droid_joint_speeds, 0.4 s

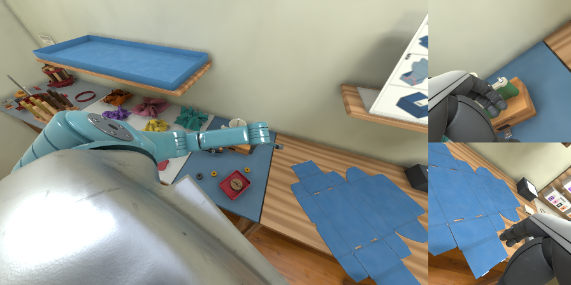R joints -13 42 9 115 36 -63 12, 385 -398 155, 0 0 -100, 100 0 0, 96, tips 15 -12 123, 21 106 124, 4 106 125. L joints 33 30 -44 102 6 -97 78, 490 245 171, 0 0 -100, -78 -63 0, 45, tips 16 -16 125, 24 -76 126, 6 -77 125. Torso joints 447. Base. Head 47 50. Camera 82 56 699, 44 47 -77, 73 -68 0

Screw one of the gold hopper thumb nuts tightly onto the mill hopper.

[0.00, 0.00, 0.00, 0.00, 0.00, 0.00, 0.00, 0.00, 0.000, 0.000, 0.000, 0.000, 0.000, 0.000, 0.000, 0.000, 0.000, -0.16, -0.25, -0.12, -0.31, -0.31, 0.10, 0.32, 0.55, 0.000, 0.001, 0.000, 0.000, 0.001, 0.000, 0.002, -0.002, 0.000, 0.000, 0.000, 0.000, 0.000, 0.00, 0.00]
